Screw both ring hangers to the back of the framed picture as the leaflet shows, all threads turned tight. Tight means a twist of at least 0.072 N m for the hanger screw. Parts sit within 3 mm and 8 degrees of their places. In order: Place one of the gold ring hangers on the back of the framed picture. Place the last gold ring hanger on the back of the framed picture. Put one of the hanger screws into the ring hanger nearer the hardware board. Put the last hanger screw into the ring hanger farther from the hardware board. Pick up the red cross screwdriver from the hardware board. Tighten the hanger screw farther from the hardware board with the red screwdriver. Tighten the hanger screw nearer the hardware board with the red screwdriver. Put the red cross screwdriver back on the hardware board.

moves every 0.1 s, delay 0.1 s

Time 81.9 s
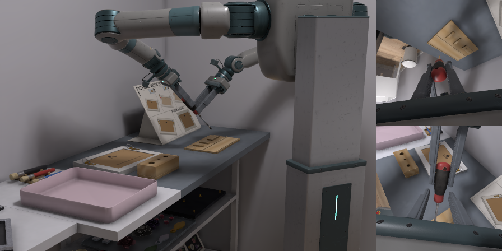C511 R502590781436571470458501591050e621514827 L498583780561575528458500591033e431499687

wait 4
R503497500
R506494501
R511488504
R518482506
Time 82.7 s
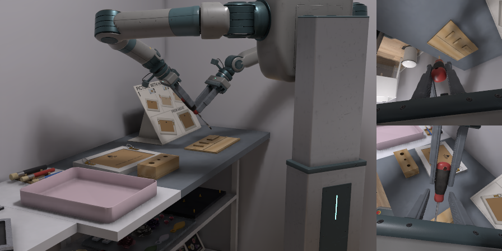C511 R503588782436571470458501591050e623513828 L498583780561574528458500591033e431499687

R523476508 L500497498500497501500
R526473509 L496493497499492501500
R523476508 L489489495498484502500
R517482505 L480487492497475504500
